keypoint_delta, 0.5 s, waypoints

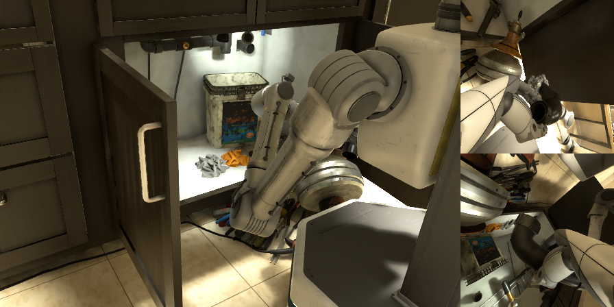R 408 502 1183, -50 -19 85, -82 43 -38, 12, tips 16 36 134, 25 73 135, 6 56 135, -11 61 132. L 344 450 1080, 93 0 -36, -27 -64 -72, 45, tips 14 -21 134, 26 -81 136, 7 -82 136, -11 -74 131. Base. Camera 820, 2 47 88, 100 -4 0

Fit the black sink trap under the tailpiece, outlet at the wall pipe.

R500500500490505496510495505t505543477i498474491m499486492r500493497 L500499500504511510495492489t502465489i498524494m500512497 B501502525
